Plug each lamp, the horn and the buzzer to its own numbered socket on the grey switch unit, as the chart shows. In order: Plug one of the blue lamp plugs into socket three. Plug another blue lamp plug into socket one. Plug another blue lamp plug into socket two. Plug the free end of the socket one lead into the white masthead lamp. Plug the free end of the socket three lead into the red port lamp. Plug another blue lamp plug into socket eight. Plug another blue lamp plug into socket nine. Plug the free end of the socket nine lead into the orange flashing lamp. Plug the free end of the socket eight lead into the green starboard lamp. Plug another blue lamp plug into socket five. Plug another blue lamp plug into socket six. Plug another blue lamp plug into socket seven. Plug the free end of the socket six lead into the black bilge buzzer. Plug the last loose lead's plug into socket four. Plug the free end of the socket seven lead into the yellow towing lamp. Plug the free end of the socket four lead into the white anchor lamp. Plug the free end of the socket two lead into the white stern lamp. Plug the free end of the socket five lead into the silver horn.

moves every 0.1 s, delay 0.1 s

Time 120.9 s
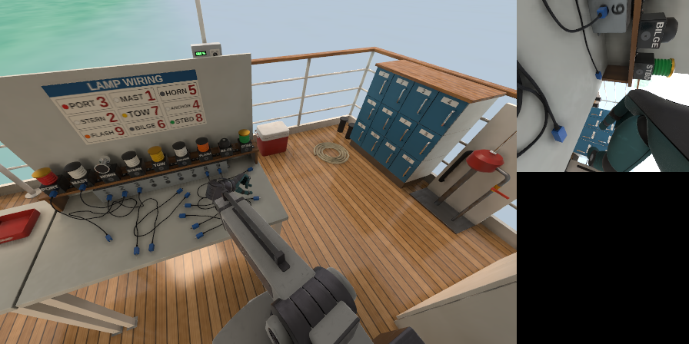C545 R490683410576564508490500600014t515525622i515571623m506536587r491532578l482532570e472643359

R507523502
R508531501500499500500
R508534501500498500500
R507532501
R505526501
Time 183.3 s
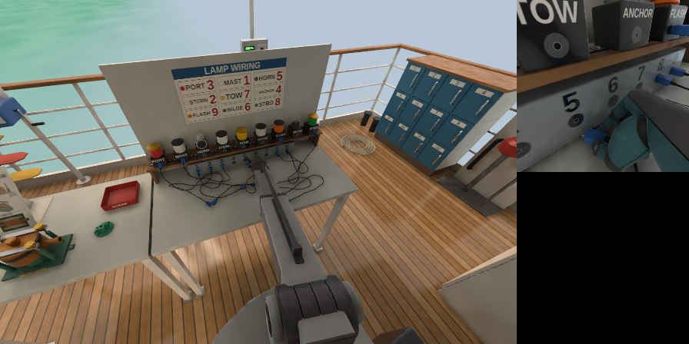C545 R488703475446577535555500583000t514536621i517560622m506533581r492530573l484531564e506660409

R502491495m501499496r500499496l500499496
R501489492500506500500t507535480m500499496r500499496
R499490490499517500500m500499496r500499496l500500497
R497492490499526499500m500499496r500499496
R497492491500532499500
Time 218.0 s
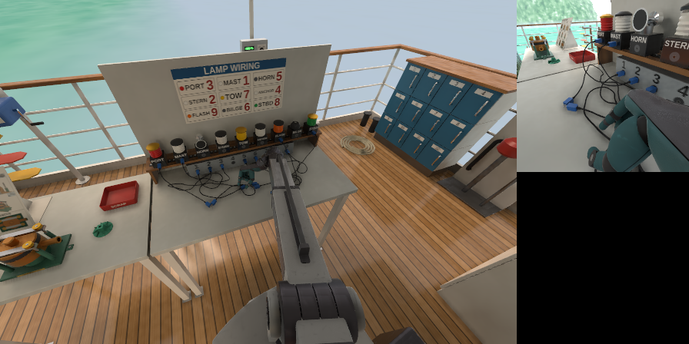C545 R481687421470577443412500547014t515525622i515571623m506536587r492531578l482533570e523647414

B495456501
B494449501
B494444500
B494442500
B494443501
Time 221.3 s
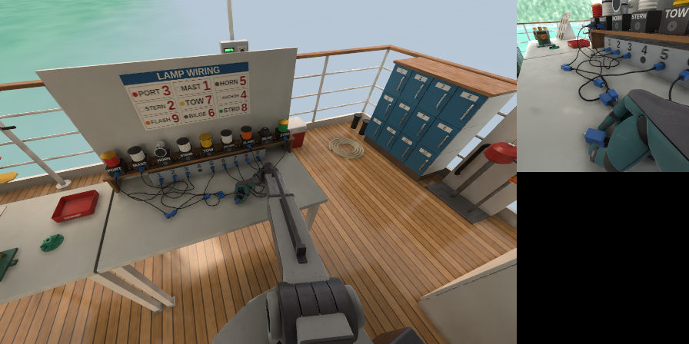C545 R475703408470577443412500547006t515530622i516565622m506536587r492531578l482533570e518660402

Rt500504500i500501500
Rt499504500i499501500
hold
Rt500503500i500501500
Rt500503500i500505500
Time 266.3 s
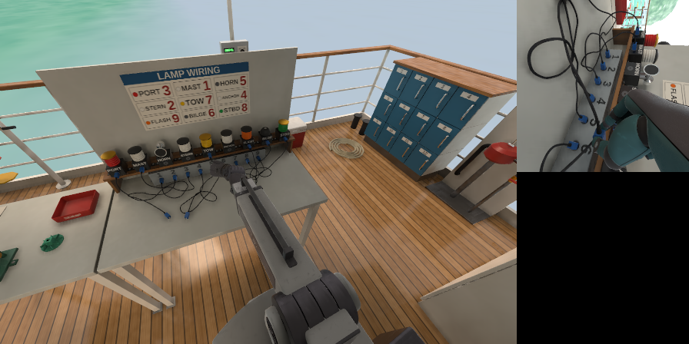C545 R455672433506563578400501506000t516540621i516564622m507532571r492528564l483531557e487635370

R529481527500472501500
R526486532500476501500
R517494534500483501500
R508502528500490500500
R501505519
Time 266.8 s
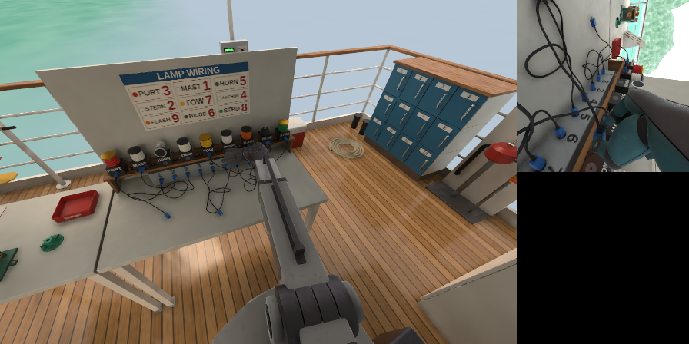C545 R465665447475561575405500468000t516540621i516564622m507532571r492528564l483531557e507630394

R498504509
hold
hold
hold
hold
hold
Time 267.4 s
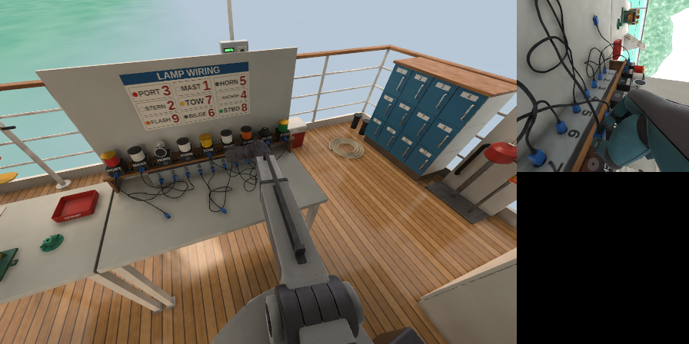C545 R465666450474561574406501466000t516540621i516564622m507532571r492528564l483531557e508631400

Rt504531481i507463483m500500498
hold
hold
hold
hold
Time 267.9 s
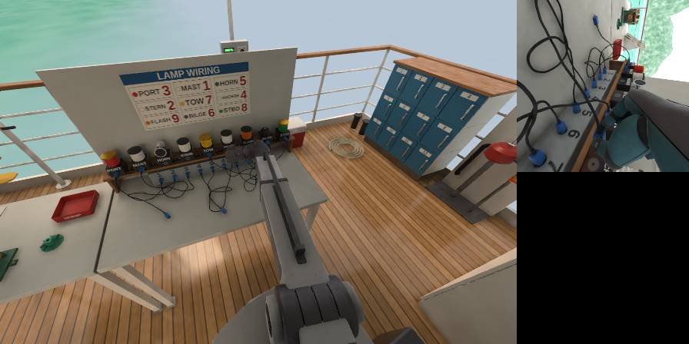C545 R465666450474561574406501466000t515540621i516564622m507532570r492528564l483531557e508631400

hold
R500503508499498500500
R501506516499496500500
R501507520499496500500
R501506519498496500500
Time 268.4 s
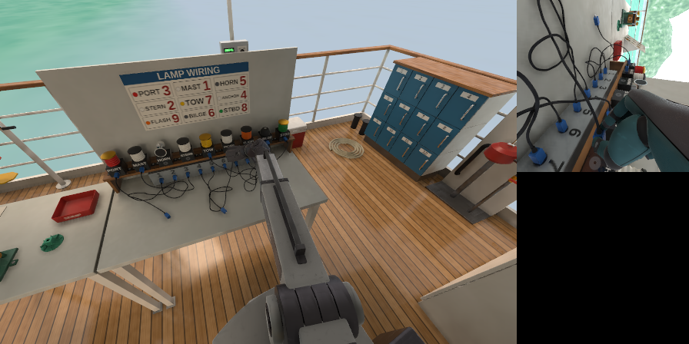C545 R465667453472562573407500463000t515540621i516564622m507532570r492528564l483531557e508632405

R500504519498495500500
R499502518499495499500
R498501514
R497501510
R497500507
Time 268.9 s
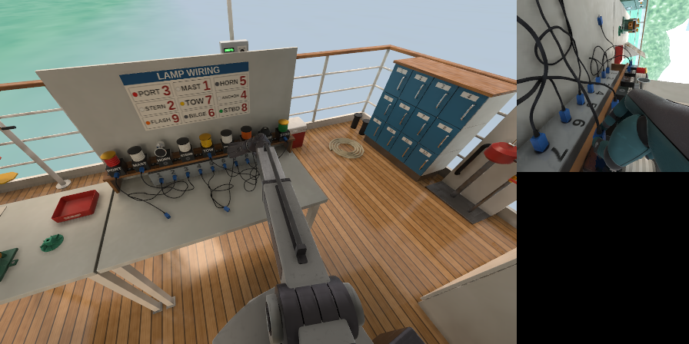C545 R464669462467564570410501457000t515540621i516564622m507532570r492528564l483531557e509633417

R498500505
R499500504
R499500503t505531482
hold
hold
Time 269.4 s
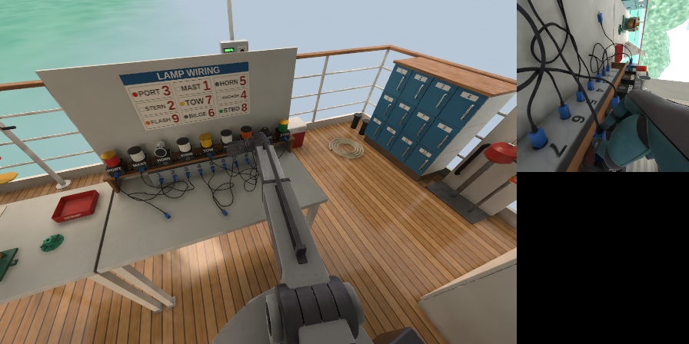C545 R463669465467564570410501457000t515540621i516564622m507532570r492528564l483531557e508633420

hold
R500501503
R501501504
R500501506
R500501507
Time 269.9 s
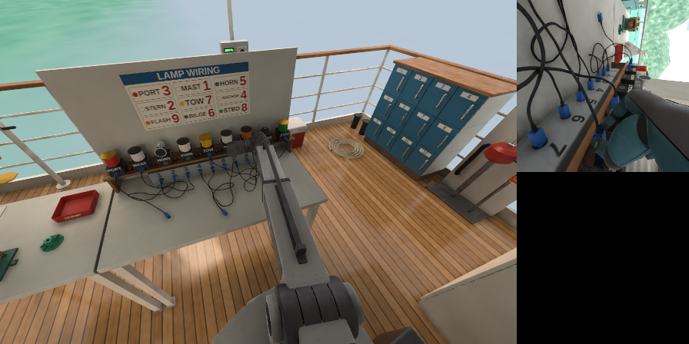C545 R463669465467564570410501457000t516540621i516564622m507532570r492528564l483531557e508633420

R499501507
R499501508
R498501509t504530483
R498501510
R498502510
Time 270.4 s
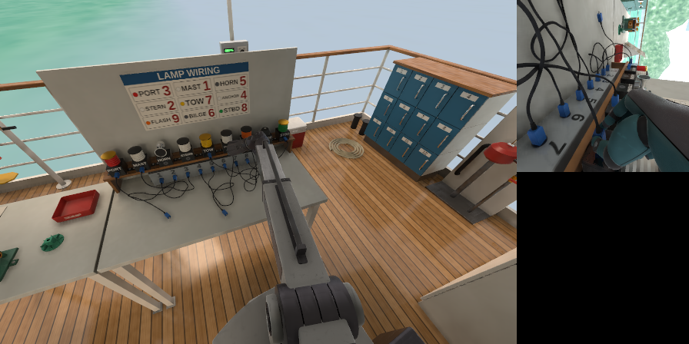C545 R463669466466564569410500456000t517540621i516564622m507532570r492528564l483531557e508633422

R498502511t504532480i506464484
R498502509
R498502507
R499502505
R501502502
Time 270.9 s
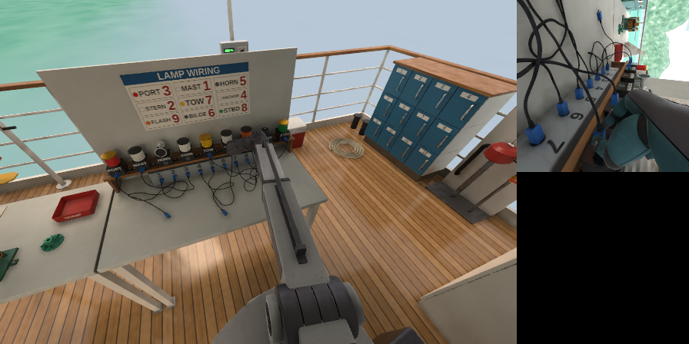C545 R462669468466564569410500456000t518541620i516565623m507532569r492528564l483531557e507633423

R501502500
R501502499
hold
hold
hold
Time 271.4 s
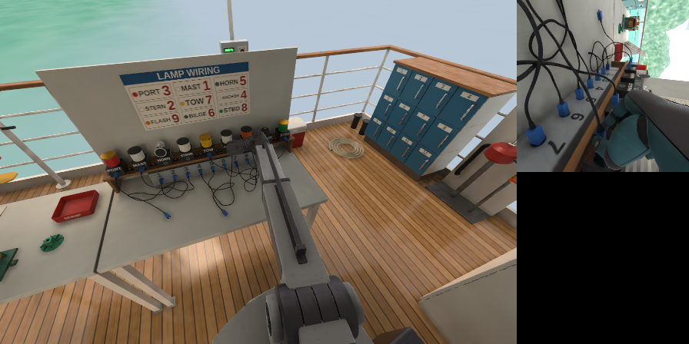C545 R462669466467564570410500457000t516541620i515565622m507532569r492528564l483531557e507633421

R501501501t502517492i503480494r500500499
Rt501500500i501500500r500500501l500500501
R500500501t500499500i500501500r499500500l500500499
R500498500r500500499l501500500
R502492495t500499500i500499500r500500499l501500500
R504486487i500500499l500500501
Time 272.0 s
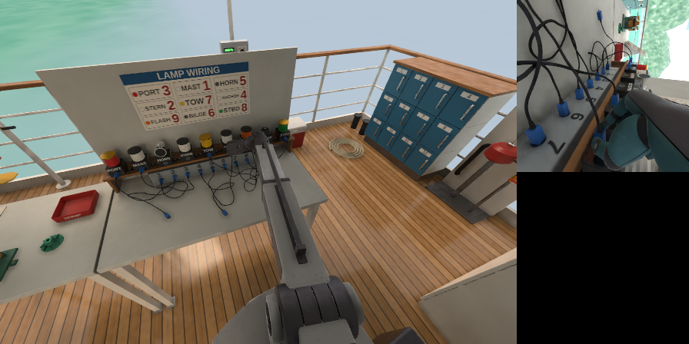C545 R462669466467564570410501457000t516539620i515568623m507532569r492528565l483531556e507633421

R505481473500502500500t500495500i500504500m500500501r500500501
R505481462500506500500t500489501i500507500m500500503r500501506l499500505
R503488462500518500500t499487501m500502511l500499507
R500496470500531500500i499503500m500501508r500500506l500501507
R498500477500537500500t499495501i499500500m499503511r499502508l500501507
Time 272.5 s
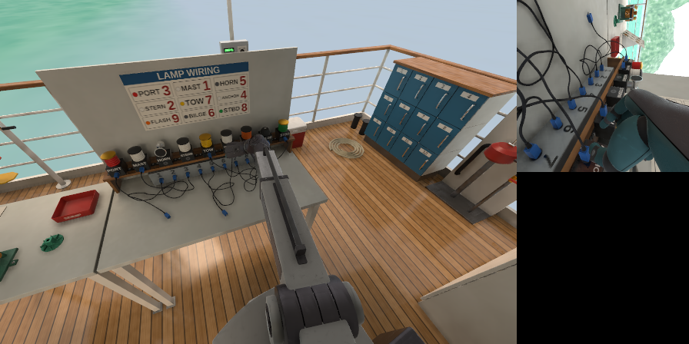C545 R465661451480564574403500474010t515528621i515574623m507533576r492529570l482530562e507626402

R497502481500537500500i500498500m499502507r499501503l500501503
R497502484501534500500i500497500m499502507r500501503l500501502
R496502487501531500500i500497500m500501503r500501502l500501504
R495503489501530500500m500501503r500501503
R495505490501530499500l500501504
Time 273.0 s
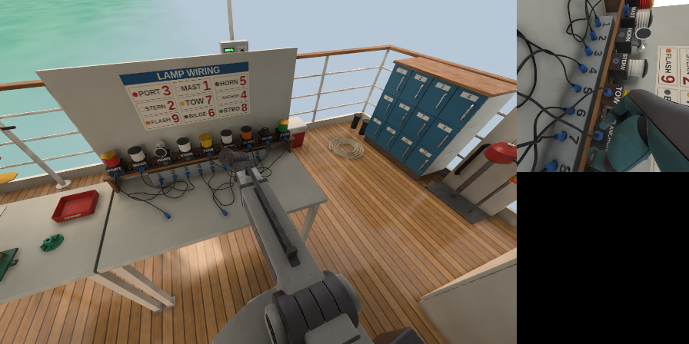C545 R466663441527565571407500536013t515525622i515571623m506535585r492530576l482532568e491626376

R496505491501531499500
R497506492501534499500
R497507493501537499500l500500501
R497508493501539499500
R497510494501539499500
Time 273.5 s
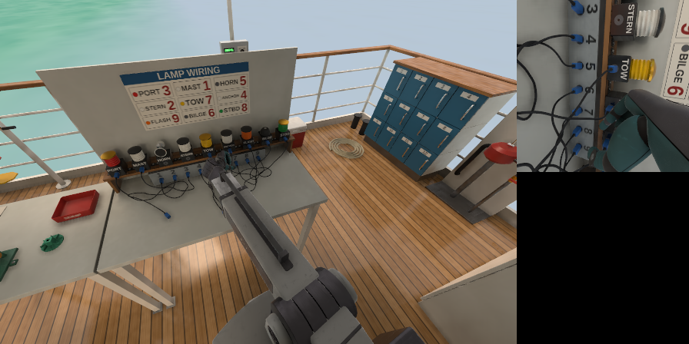C545 R466666435563564543444500583013t515525622i515571623m506536587r491531578l482532570e469629371

R498511494500539499500
R499512494500539500500
R499513494500539500500
R499514493500539499500
R500515493499539499500
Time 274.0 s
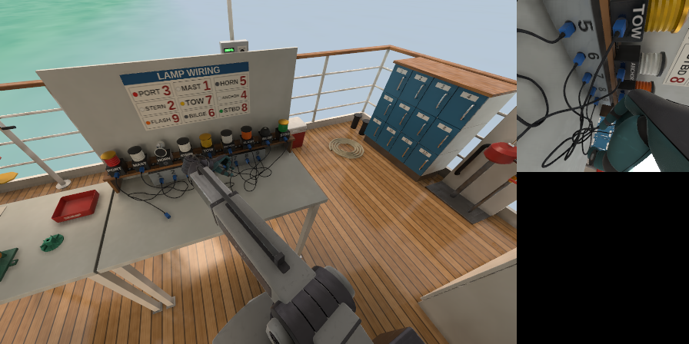C545 R466672429576565493510499599013t515525622i515571623m506536587r491531578l482532570e446635383

R502517492499538500500
R502518490499531500500
R501518489499523499500
R501515490499513499500
R500512492
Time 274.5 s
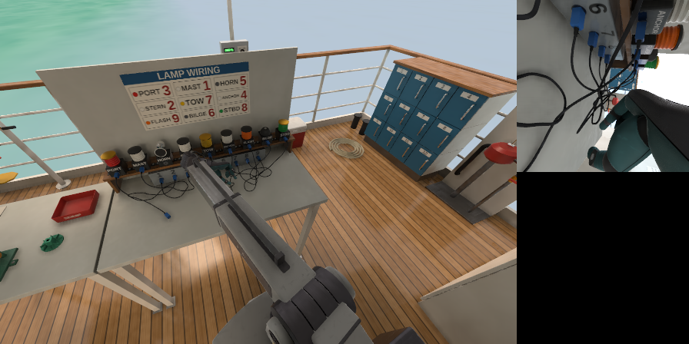C545 R467681421561564454560499580013t515525622i515571623m506536587r491531578l482532570e437642400

R500507495
hold
hold
hold
B500502500
B501508500
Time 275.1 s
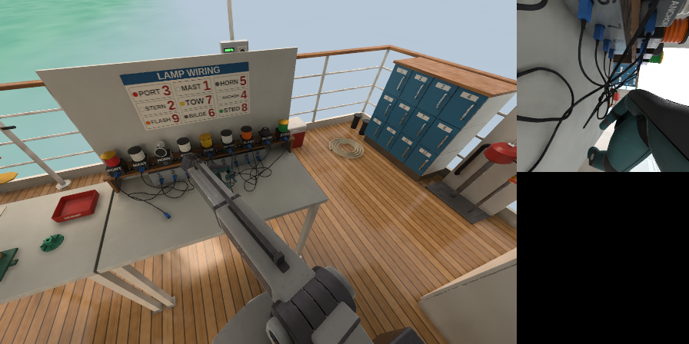C545 R466683419561564453562500579013t515525622i515571623m506536587r491531578l482532570e436645400

B502518500
B503529500
B504539500
B506548500
B507555500
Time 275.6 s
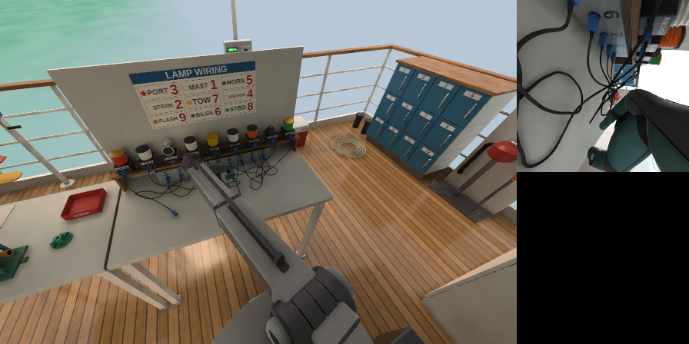C545 R466683419561564453562500579013t515525622i515571623m506536587r491531578l482532570e435645400

B507561500
B507566500
B507568500
B508569500
B508567500
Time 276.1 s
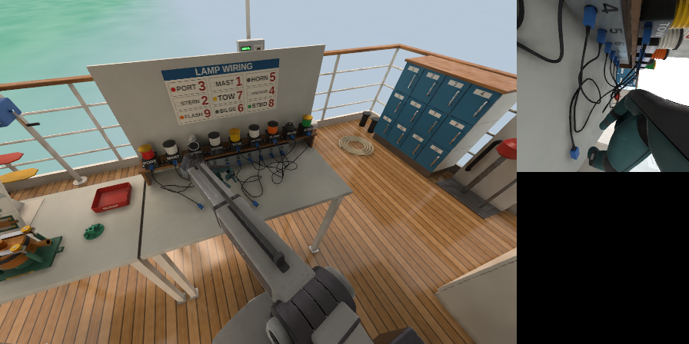C545 R466683419561564453562500579013t515525622i515571623m506536587r491531578l482532570e436645400

B507565500
B507561500
B506554500
B505547500
B504538500
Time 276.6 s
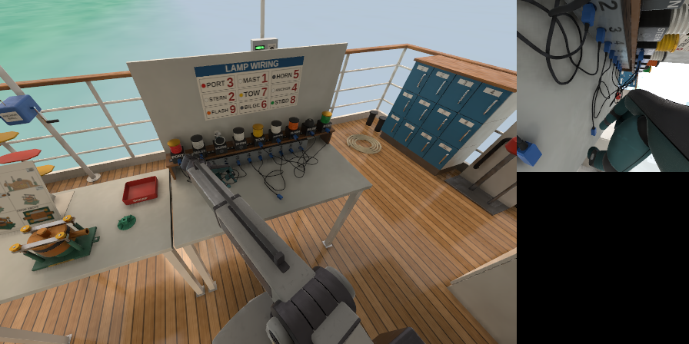C545 R467683420561564453562500579013t515525622i515571623m506536587r491531578l482532570e437645400

B503528500
B502517500
hold
hold
R501502500
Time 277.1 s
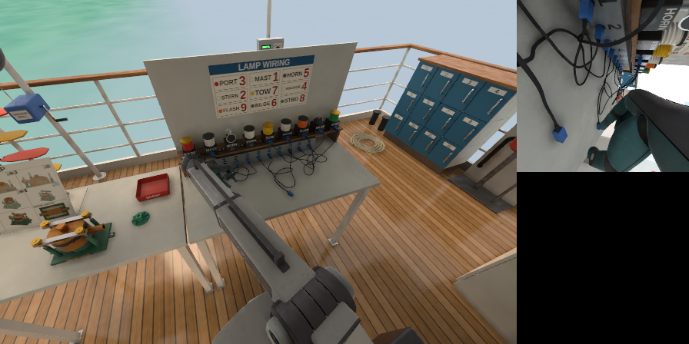C545 R467683420561564453562500579013t515525622i515571623m506536587r491531578l482532570e437645401

R502510498
R505521496500499500500
R508530495500498500500
R509534494
R507531495500499501500
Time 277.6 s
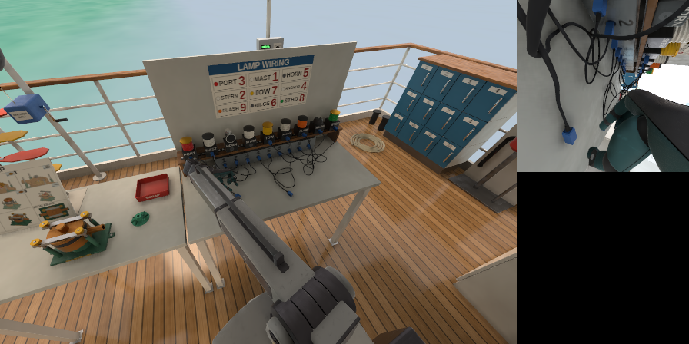C545 R469691418561564453560500580013t515525622i515571623m506536587r491531578l482532570e438652398

R505525497500499501500
R503517499
R501510500
hold
hold
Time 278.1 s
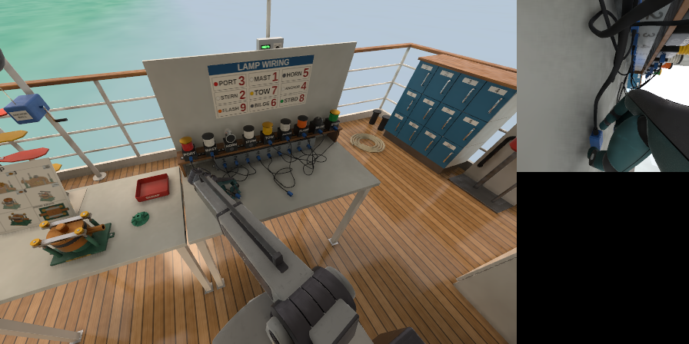C545 R471703416562564454559500580013t515525622i515571623m506536587r491531578l482532570e440662396

R501500501
hold
Rt500502500i500501500
Rt500505500i500497500
Rt500505500
Rt500505500
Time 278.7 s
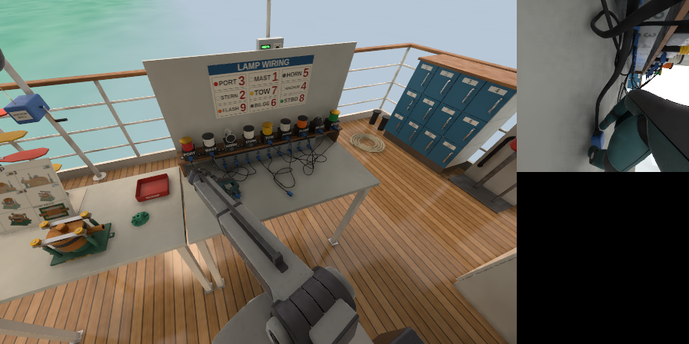C545 R471703416562564454559500580010t515528622i515570623m506536587r491531578l482532570e440662396

Rt500505500i500497500
Rt500504500i500497500
Rt500504500i500497500
Rt500504500i501496500
Rt500504500i501495499
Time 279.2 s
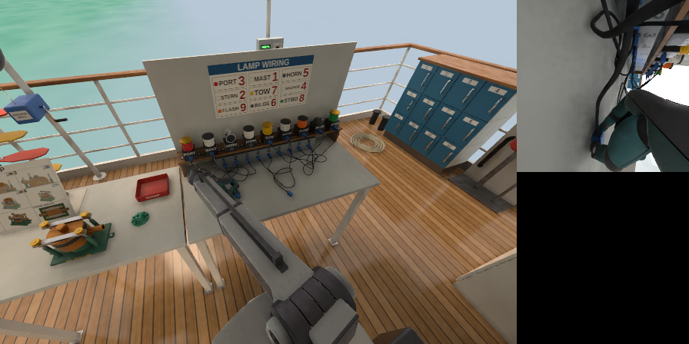C545 R471703416562564454559500580002t515534622i515565623m506536587r491531578l482532570e440662396

Rt500504500i501495499
Rt501507497i501492499m500500499r500500499
Rt503522489i503478493m500499496r500499496l501499497
Rt505534480i506465485m500498496l501499496
Rt506536478i508462482m500498496r500499496l502499496
